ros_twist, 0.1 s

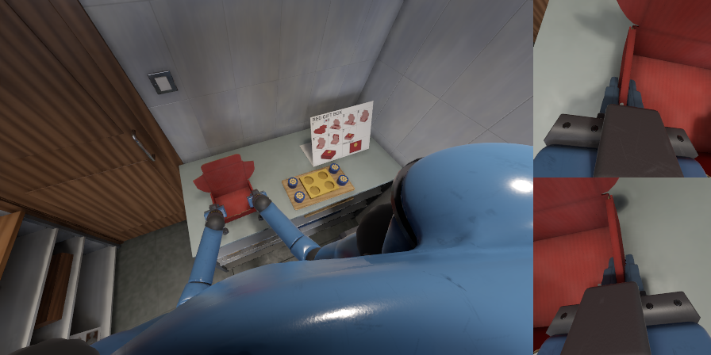R 531 -116 23, 64 3 -76, 4 -100 0, 14. L 528 94 30, 68 2 -73, 4 -100 1, 15. Base. Camera 83 -24 898, 51 -19 -84, -35 -94 0

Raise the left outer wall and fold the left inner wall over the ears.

right_twist: {linear: {x: 0.000, y: 0.000, z: 0.000}, angular: {x: 0.00, y: 0.00, z: 0.00}}
right_gripper: {position: 0.010}
left_twist: {linear: {x: -0.005, y: 0.002, z: -0.024}, angular: {x: 0.00, y: 0.00, z: 0.00}}
left_gripper: {position: 0.011}
cmd_vel: {linear: {x: 0.000, y: 0.000}, angular: {z: 0.00}}
